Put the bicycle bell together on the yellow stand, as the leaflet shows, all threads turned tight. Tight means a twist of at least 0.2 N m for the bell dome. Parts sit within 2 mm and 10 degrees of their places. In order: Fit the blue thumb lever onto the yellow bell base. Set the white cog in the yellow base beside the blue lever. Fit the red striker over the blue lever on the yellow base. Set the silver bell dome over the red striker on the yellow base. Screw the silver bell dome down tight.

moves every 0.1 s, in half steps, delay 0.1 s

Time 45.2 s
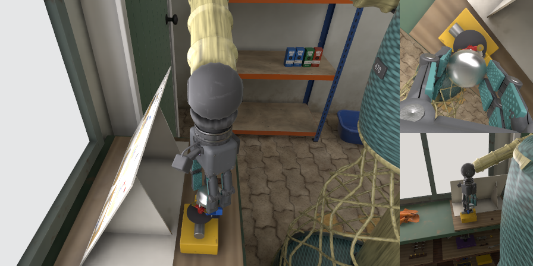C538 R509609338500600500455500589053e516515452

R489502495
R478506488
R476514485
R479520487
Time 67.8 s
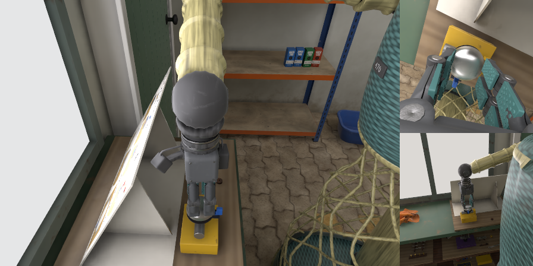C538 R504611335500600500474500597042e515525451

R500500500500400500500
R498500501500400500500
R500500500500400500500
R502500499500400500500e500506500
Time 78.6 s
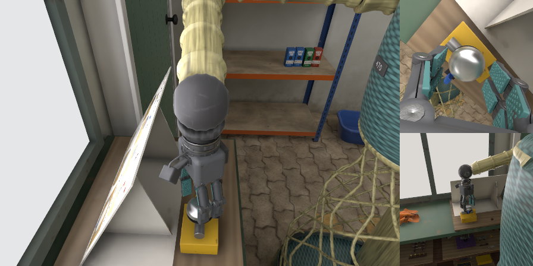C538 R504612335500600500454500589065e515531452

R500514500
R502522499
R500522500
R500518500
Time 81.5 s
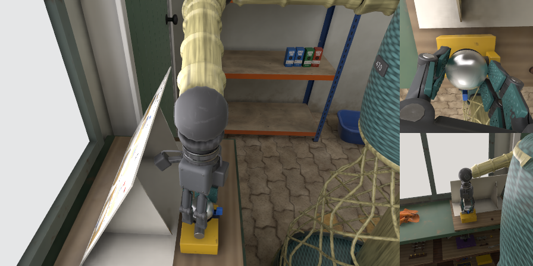C538 R504617335500600500536500593056e515534452

R500500500500510500500
R500500500500498500500
hold
hold
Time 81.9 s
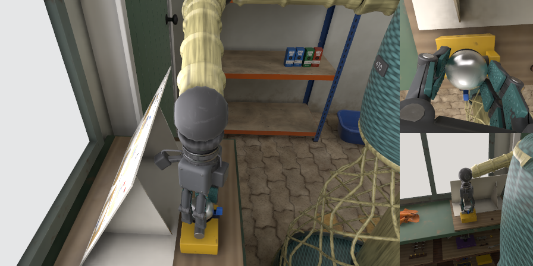C538 R504617335500600500538500592056e515534452

hold
hold
R500500500500498500510
R500500500500498500507
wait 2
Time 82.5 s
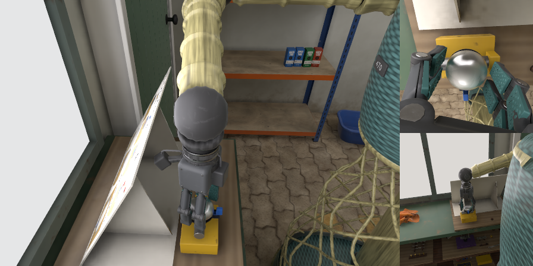C538 R504617335500600500538500593063e515534452

R502496499500500500522
R502486499
R500472500501498502500
R503454501501494509500
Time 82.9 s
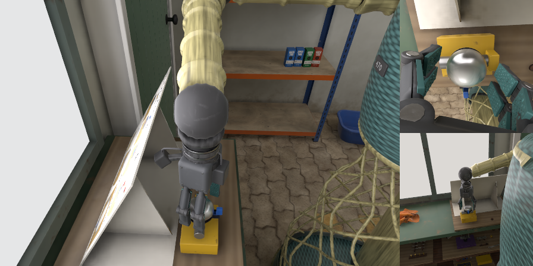C538 R504615335500600500538500593085e515533452

R506444498503488515500
R509450499505484521500
R510462501505480525500
R510470501505478528500
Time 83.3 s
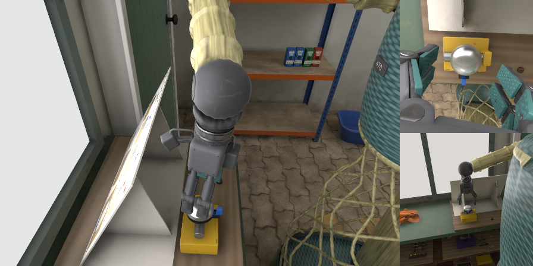C538 R506604335484599502526502597085e515520451

R510472501505480528500e504458492
R512472499506480527500
R512472499506480527500
R512472499505480528500
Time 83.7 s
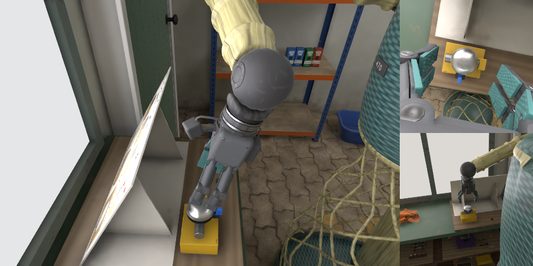C538 R508598335463593501510503599085e517510449

R512474499505480525500
R507478500505484521500
R506482501504488517500
R504488499502492511500
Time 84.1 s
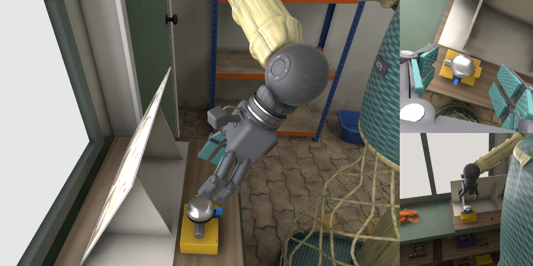C538 R510593335448585498497500600085e518502447

R503494498502496506500
R500496500
R500498500
hold
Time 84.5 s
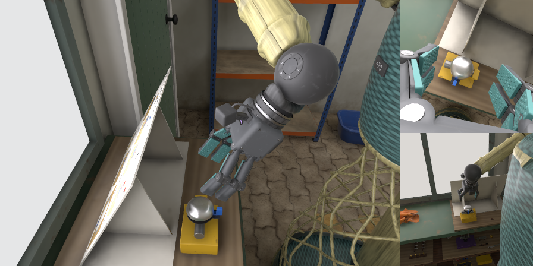C538 R510592335446584498495499600085e518501446

hold
hold
hold
hold
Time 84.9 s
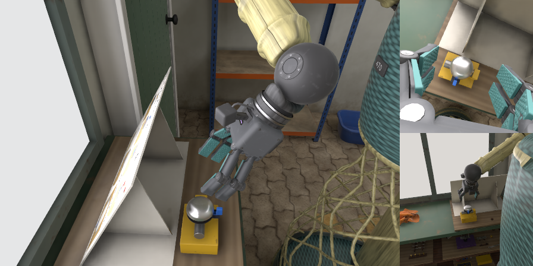C538 R510592335446584498495499600085e518501446

hold
hold
hold
hold
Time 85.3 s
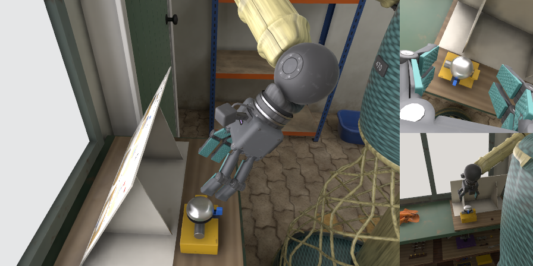C538 R510592335446584498495499600085e518501446

done
